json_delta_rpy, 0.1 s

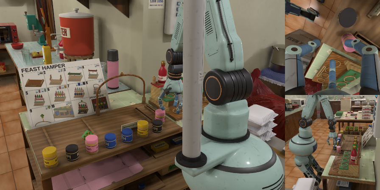R 295 -56 116, 0 0 -100, 100 -3 0, 68, tips 0 -42 147, 36 21 147, -36 21 147. Base. Camera -491 666 634, 75 -52 -40, -56 -83 3

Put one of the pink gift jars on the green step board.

{"arm": {"position": {"x": 0.3, "y": 0.4, "z": 0.0}, "rotation": {"roll": 0.0, "pitch": 0.0, "yaw": 0.2}}}
